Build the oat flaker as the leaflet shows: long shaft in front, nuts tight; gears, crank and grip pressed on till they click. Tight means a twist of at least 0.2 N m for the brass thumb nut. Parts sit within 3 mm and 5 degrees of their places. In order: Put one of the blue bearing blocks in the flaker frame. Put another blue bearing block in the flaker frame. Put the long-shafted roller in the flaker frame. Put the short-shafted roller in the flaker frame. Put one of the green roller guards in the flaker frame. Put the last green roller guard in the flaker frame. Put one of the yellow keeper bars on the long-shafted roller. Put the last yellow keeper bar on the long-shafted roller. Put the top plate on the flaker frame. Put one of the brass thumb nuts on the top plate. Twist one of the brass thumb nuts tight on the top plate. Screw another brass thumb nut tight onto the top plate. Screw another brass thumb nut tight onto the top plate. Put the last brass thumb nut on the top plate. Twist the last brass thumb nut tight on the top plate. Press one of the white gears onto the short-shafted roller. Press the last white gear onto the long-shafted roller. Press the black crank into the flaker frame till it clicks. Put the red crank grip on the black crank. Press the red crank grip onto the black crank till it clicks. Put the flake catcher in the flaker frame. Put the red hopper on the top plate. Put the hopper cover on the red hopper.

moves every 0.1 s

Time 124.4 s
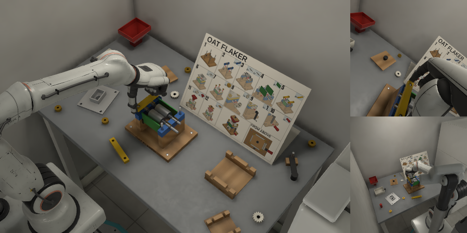C552 R474776491500600500567500574076t521500677i521631678m509564589r486561580l469559572e387687390

R499505500
R499505500
R499505500
R500505500
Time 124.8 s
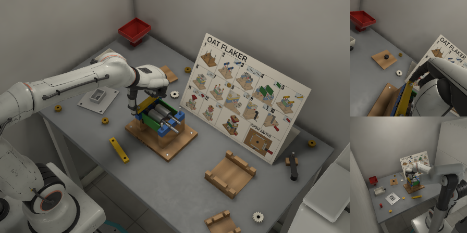C552 R474778491500600500567500574076t520500677i521631678m509564589r486561580l469559572e387687390

R500505500
R500506500
R500506500
R500505499
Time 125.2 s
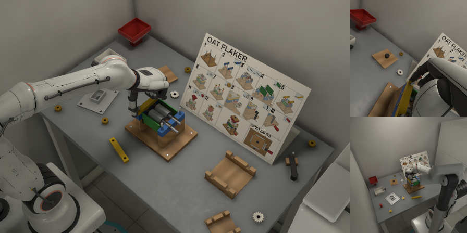C552 R474780491500600500567500574076t520500677i521631678m509564589r486561580l469559572e388687391

Rt502522501
R500500500
hold
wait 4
R499500499t502514501i501486501
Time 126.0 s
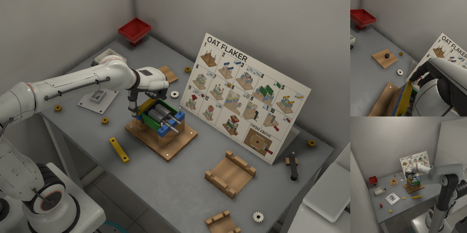C552 R474780492500600500567500574076t520500677i521631678m509564589r486561580l469559572e388687391

Rt500503500i500497500
Rt500499500i500501500
Rt500499500i500501500
Rt500498500i500501500
Rt500498500i500502500
Rt500494500i500508500m500499504r500499502l500499502
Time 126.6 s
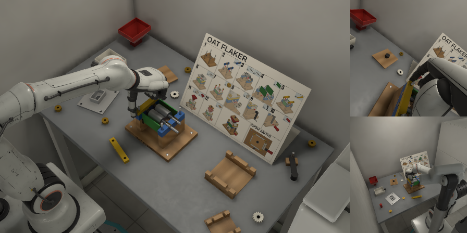C552 R474780491500600500567500574081t520496676i521634678m509564589r486561580l469559572e388687390

Rt501494500i500508500m500498509r500500505l501496504
Rt501497500m500497511r500498505l500499506
Rm500499510r500497509l501499504
Rm500500506l500501505
